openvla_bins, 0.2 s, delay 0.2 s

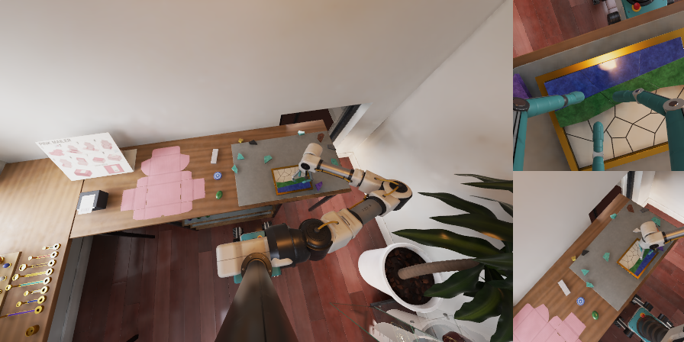R 282 55 1124, -2 51 86, -78 -55 31, 46, tips 0 -29 200, 26 14 200, -26 14 199. Base. Camera 1970, -1 -40 -92

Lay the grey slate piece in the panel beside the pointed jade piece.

115 108 131 132 122 116 71 128 127 128 128 128 128 127 129 128 128 128 128
